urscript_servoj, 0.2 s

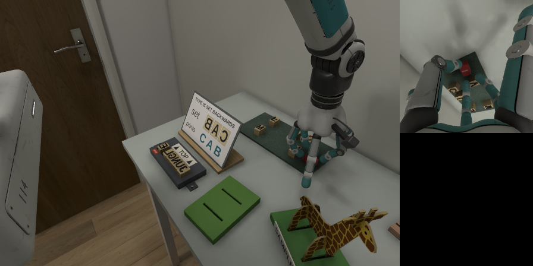R joints -2 61 78 0 37 -107, 696 20 52, 5 0 -100, -32 95 -1, 39, tips 0 -28 147, 113 -37 129, 16 23 146, -16 22 146, -112 -36 129. Torso joints 832. Base. Camera 267 -270 482, 31 73 -61, 89 -45 -7
servoj([-0.0295, 1.0648, 1.3673, 0.0044, 0.6542, -1.8662])
rq_move(192)
set_thumb([0.000, -0.028, 0.147])
set_index([0.113, -0.037, 0.129])
set_middle([0.016, 0.023, 0.146])
set_ring([-0.016, 0.022, 0.146])
set_little([-0.112, -0.036, 0.129])
set_torso([0.832])
set_base([0.000, 0.000, 0.0000])

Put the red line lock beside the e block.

servoj([-0.0295, 1.0833, 1.3556, 0.0044, 0.6474, -1.8659])
set_thumb([0.000, -0.028, 0.146])
set_index([0.112, -0.036, 0.130])
set_middle([0.016, 0.022, 0.146])
set_little([-0.112, -0.036, 0.130])
